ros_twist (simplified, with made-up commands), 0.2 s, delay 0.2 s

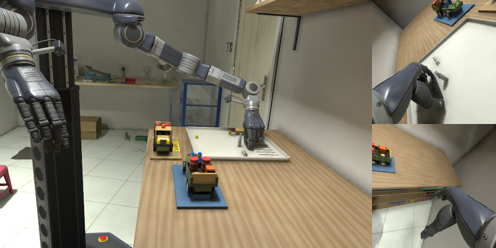R 400 -287 203, 0 0 -100, 100 0 0, 96, tips 15 -12 123, 21 106 124, 4 106 125, -13 107 122, -28 104 102. L 500 494 18, 0 0 -100, -62 79 0, 45, tips 15 -6 124, 15 -87 126, 6 -44 73, -10 -40 64, -22 -39 58. Base. Camera 928 -538 387, -57 78 -27, 80 60 6

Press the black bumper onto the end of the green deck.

right_twist: {linear: {x: 0.000, y: 0.000, z: 0.000}, angular: {x: 0.00, y: 0.00, z: 0.00}}
right_gripper: {position: 0.096}
right_thumb: {thumb_x: 0.000, thumb_y: 0.000, thumb_z: 0.000}
right_index: {index_x: 0.000, index_y: 0.000, index_z: 0.000}
right_middle: {middle_x: 0.000, middle_y: 0.000, middle_z: 0.000}
right_ring: {ring_x: 0.000, ring_y: 0.000, ring_z: 0.000}
right_little: {little_x: 0.000, little_y: 0.000, little_z: 0.000}
left_twist: {linear: {x: 0.005, y: -0.002, z: 0.191}, angular: {x: 0.00, y: 0.00, z: 0.00}}
left_gripper: {position: 0.029}
left_thumb: {thumb_x: 0.000, thumb_y: 0.000, thumb_z: 0.000}
left_index: {index_x: 0.000, index_y: 0.000, index_z: 0.000}
left_middle: {middle_x: 0.000, middle_y: 0.000, middle_z: -0.005}
left_ring: {ring_x: 0.000, ring_y: 0.000, ring_z: -0.007}
left_little: {little_x: -0.002, little_y: 0.001, little_z: -0.009}
cmd_vel: {linear: {x: 0.000, y: 0.000}, angular: {z: 0.00}}
